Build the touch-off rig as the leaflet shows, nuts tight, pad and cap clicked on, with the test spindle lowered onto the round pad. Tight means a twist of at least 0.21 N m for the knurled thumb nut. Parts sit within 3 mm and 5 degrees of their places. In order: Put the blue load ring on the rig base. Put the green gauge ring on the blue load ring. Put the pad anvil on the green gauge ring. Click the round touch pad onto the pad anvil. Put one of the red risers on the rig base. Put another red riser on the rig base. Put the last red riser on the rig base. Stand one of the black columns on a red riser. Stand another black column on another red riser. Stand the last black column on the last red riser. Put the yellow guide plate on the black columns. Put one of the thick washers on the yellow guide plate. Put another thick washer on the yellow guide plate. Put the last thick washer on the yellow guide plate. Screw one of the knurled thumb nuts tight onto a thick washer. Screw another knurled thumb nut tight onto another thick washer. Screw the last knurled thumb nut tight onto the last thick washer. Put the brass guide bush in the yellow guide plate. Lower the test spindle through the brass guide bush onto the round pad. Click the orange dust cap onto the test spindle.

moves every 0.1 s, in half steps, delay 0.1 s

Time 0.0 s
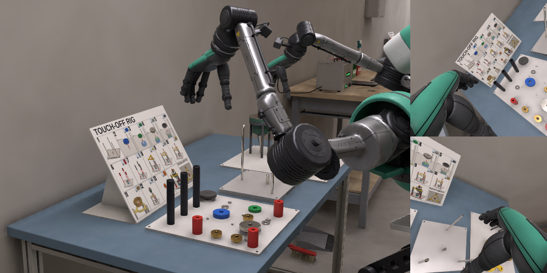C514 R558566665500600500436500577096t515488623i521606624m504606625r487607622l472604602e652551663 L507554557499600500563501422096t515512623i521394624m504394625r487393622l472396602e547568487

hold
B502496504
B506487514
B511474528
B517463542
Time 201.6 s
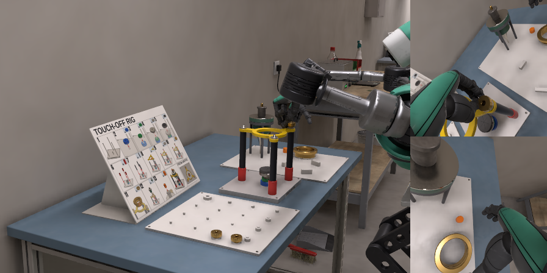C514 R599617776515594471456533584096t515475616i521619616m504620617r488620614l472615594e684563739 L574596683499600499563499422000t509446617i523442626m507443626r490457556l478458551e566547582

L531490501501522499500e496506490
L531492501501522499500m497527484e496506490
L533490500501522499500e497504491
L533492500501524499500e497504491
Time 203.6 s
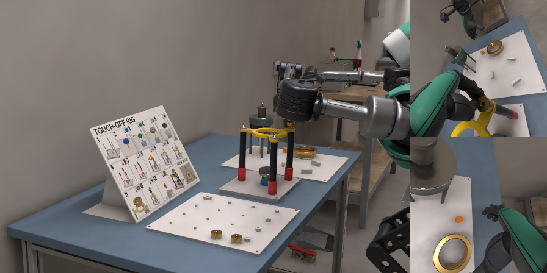C514 R600618777515594471456533583096t515475616i521619616m504620617r488620614l472615594e684563739 L575595685498600500494500400000t508444617i524442626m507441627r490457556l478458551e562557577

L523494484500524500500
L522494482499538499500
L522494482499546499500
L522494482499538499500i494528486
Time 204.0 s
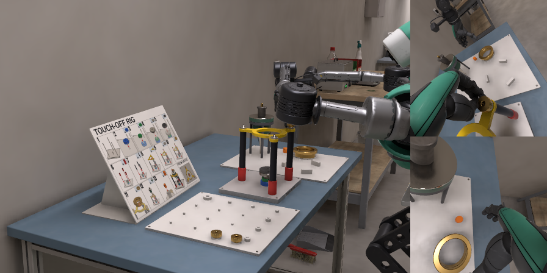C514 R600618777515594471456533583096t515475616i521619616m504620617r488620614l472615594e684563739 L575595686498600500473500404000t508444617i523442627m506442627r490457556l478458551e562559579

L522492479499528499500
L518494478499522499500
L515494478500520500500t513476483
L506496478500520500500
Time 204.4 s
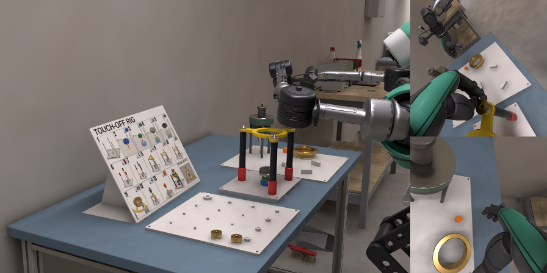C514 R600618777515594470456533583096t515475616i521619616m504620617r488620614l472615594e684563739 L577595686499600500457500410000t508441615i525444626m506440628r490457556l478458551e562562582

L492500483500522500500t511480485i494520488m497531481
L483502491500534500500i495516490e502506517
L483504497499546501500i496514492m497532481
L483502497499550501500
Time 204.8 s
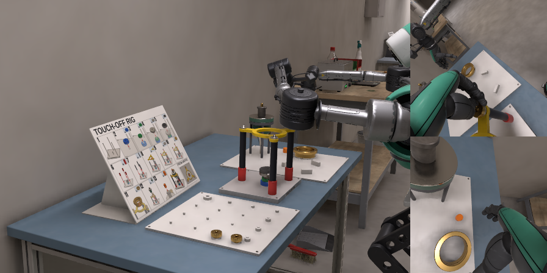C514 R601617776515595471456533584096t515475616i521619616m504620617r488620614l472615594e684563738 L580594683499600501438500422000t511439614i522454622m507440628r490457556l478458551e563564584

L482502498500544500500
L483502499500526500500i496516491
L483504499
hold
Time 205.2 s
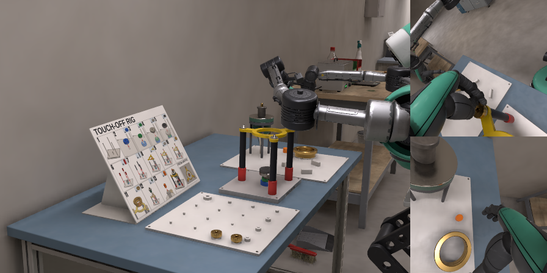C514 R601617776515595471456533584096t515475616i521619616m504620617r488620614l472615594e684563739 L580594683499600501420500440000t511439614i522453623m507440628r490457556l478458551e564566591

Lt509481486
hold
L496502501500500500500
hold
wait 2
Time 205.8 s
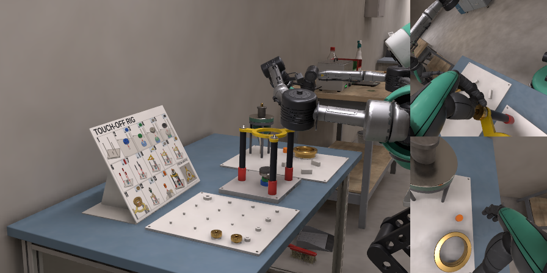C514 R601617776515595471456533584096t515475616i521619616m504620617r488620614l472615594e684563739 L580594683499600500420500441000t511439614i522455622m507440629r490457556l478458551e564566591

Li497513491
L483498499t508486490i498510493m497528484r500500501l500500501
L469494502t505505502i501496499m498512493r500502503l501502502
L462492503t502532510i503483502m499491499r500503507l501502504
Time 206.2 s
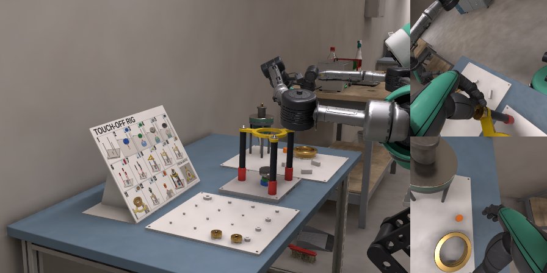C514 R601617776515595471456533584096t515475616i521619616m504620617r488620614l472615594e684563739 L580594683500600500420500441000t511438614i521454622m507440629r490457556l478458551e564566591

L467496506t501540511i504474502m499482500r500502509l501502507
Lt501547511i501477501m500484498
Lt500547507i500483500m500491498
Lt500544505i499496500m500499498l500500502
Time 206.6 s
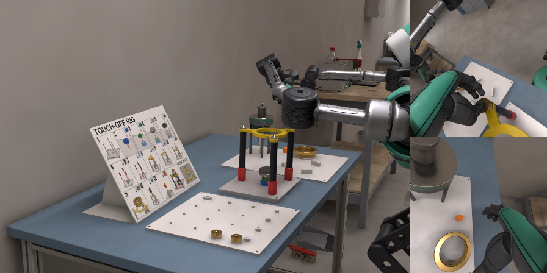C514 R601616776515595471456533584096t515475616i521619616m504620617r488620614l472615594e684563739 L577591684500600501420500440009t515454619i525431625m506427628r490460564l479461557e565565593

Lt500546503i499502500
L482512490499480501500t500548503m500501500
L479514489499444501500t501546501m500501499
L493508496500416500500t499503500e484482430
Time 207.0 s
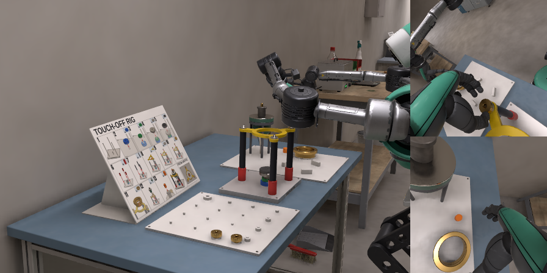C514 R601617776515595471456533584096t515475616i521619616m504620617r488620614l472615594e684563739 L576592684498600500422499437053t516491624i524424625m506423626r490459566l478461559e564565591

L503496500500404500500t499481502e489464430
L507494502501402499500t499477502
L504498502503404500500t500485500
L500498500501404501500e510440485
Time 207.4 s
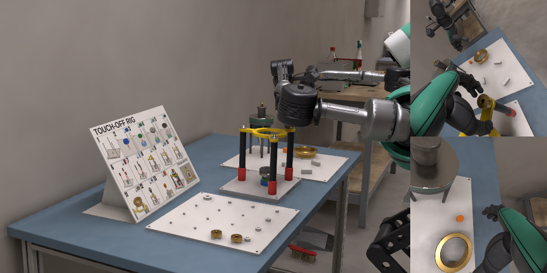C514 R600617776515594471456533584096t515475616i521619616m504620617r488620614l472615594e684564739 L575593684499600499476499403049t515489625i524424625m506424625r490459566l478461559e562560579

L499500499500402500500
L501498499500402500500
L503498500500402500500e524448543
L501498501500402500500
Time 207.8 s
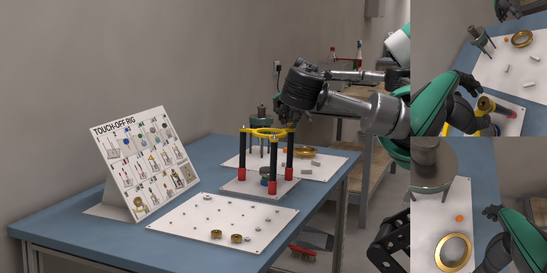C514 R600617776515595471456533584096t515475616i521619616m504620617r488620614l472615594e684564739 L575594683500600499544500410043t515482624i524424625m506424625r490459566l478461559e564548579

L499498501499402501500
L500500500499402501500e537470578
L501500499499402501500
L501498499499402501500
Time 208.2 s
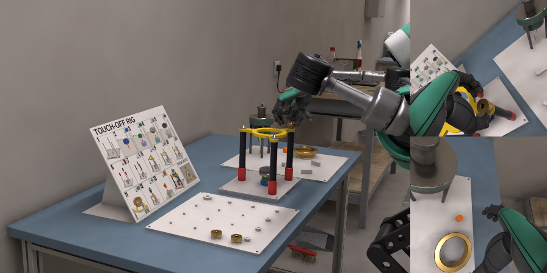C514 R601617776515595471456533584096t515475616i521619616m504620617r488620614l472615594e684564739 L575594684500600500587500451043t515482624i524424625m506424625r490459566l478461559e571541592

L503500500497402500500e546502583
L503500500497420500500
L503500500497456500500e519514537
hold
